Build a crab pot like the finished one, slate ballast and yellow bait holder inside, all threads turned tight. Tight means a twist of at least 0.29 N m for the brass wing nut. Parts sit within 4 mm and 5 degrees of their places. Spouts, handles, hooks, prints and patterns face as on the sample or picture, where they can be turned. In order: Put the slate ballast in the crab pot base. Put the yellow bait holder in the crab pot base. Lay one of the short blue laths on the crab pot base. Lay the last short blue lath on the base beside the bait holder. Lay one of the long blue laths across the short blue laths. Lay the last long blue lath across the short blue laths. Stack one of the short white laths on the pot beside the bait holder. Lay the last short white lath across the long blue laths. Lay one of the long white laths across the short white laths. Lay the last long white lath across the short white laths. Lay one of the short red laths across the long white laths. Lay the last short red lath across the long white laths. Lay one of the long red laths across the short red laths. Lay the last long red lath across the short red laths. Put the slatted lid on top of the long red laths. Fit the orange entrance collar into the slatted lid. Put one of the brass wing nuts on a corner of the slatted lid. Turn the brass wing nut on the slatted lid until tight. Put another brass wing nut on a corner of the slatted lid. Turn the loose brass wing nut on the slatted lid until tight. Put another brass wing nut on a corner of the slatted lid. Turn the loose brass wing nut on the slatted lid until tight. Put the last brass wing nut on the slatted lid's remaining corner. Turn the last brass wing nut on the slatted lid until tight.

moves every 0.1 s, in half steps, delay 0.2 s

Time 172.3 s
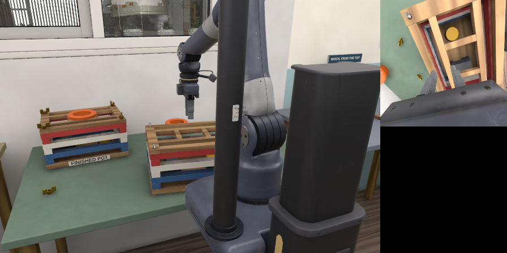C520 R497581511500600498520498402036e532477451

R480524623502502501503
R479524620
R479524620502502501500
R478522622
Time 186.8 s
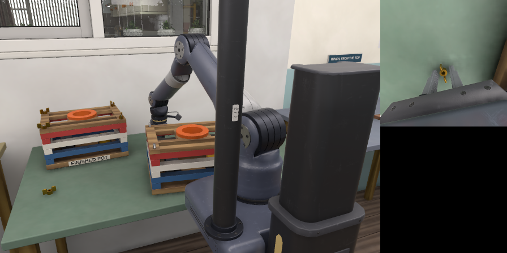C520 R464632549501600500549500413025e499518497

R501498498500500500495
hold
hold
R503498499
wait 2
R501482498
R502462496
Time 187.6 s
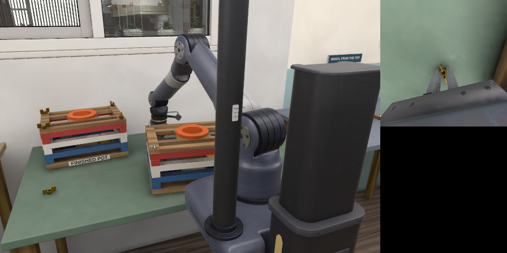C520 R464632549501600500549499413017e499519497

R502432492
R499410486
R495394468
R494392447498500499500
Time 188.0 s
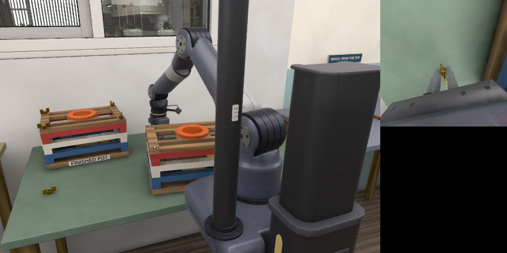C520 R464624549501600500549500413017e501514494

R492394430
R489404419
R489408415
R489412415
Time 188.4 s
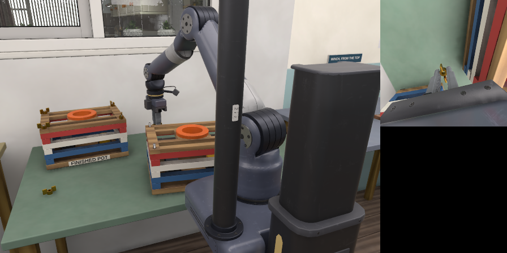C520 R462599536501600500549499413017e505499482

R489418419499498502500
R491432427
R494464447
R496494469
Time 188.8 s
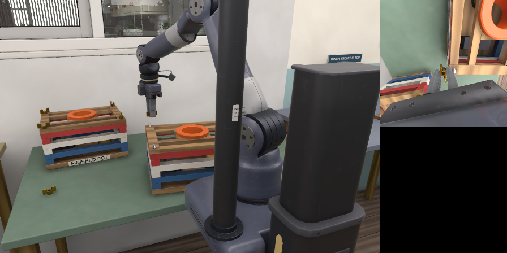C520 R460583520500600500550500413017e511487466

R499506486
hold
hold
hold
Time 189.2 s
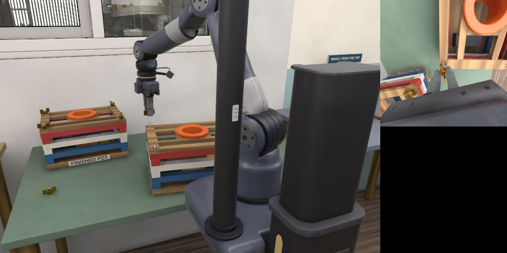C520 R459579512500600499550499413017e513484461

hold
hold
hold
R502500501
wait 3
R503500499
R503504499
R504508497
R502510496
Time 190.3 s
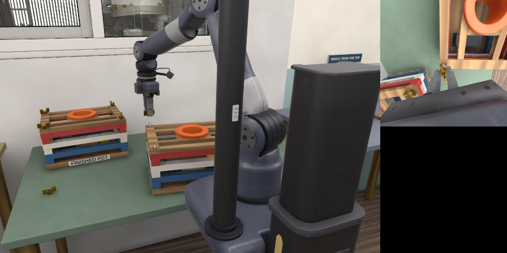C520 R459580513500600499550499413017e513484461

R501510498
R503510499
R503510499
R503510499
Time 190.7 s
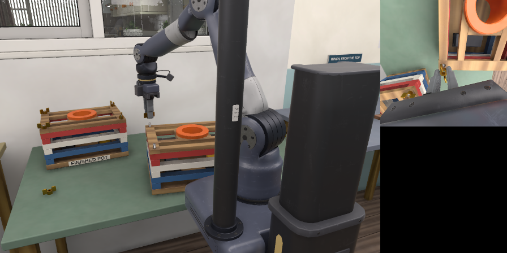C520 R459582512500600499550499413017e512484461

R501510498
R503510499
R503510499
R503510499
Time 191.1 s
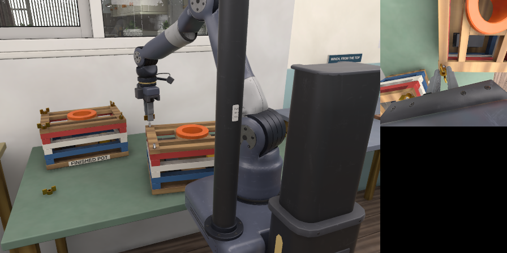C520 R459584512500600499550499413017e512485462

R503510499
R503510499
R502510501
R502510501
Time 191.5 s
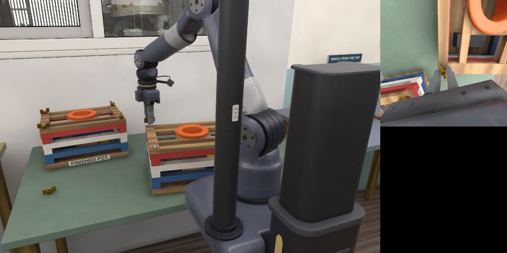C520 R459587512500600499550499413017e511485463

R501508498
R503498499
hold
hold
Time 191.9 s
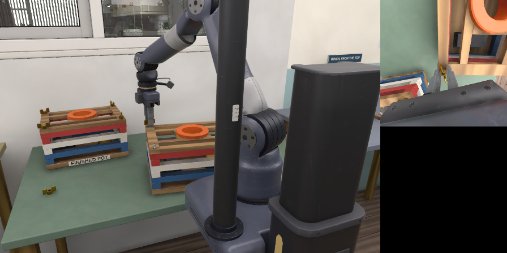C520 R459589512500600499550499413017e510486463

hold
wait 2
R503498499500524500500
R503498499500550500500
R503498499500570500500
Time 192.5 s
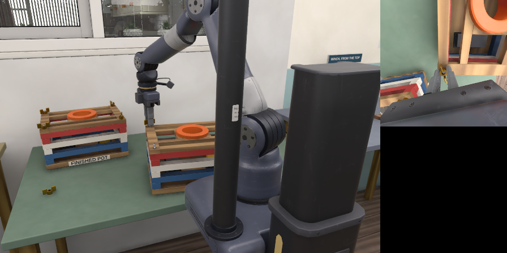C520 R459589512500600499550499413017e510486463

R503500499500584500500
R503500499500584500500
R503500499500574500529
R503500499500544500500
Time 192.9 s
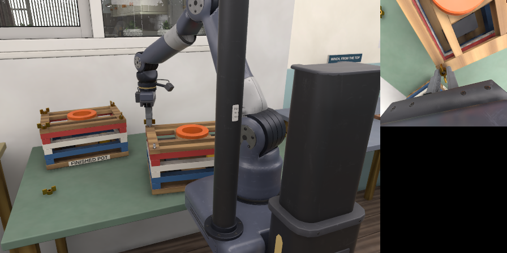C520 R459589512500600499504499400017e510486463

hold
hold
hold
hold
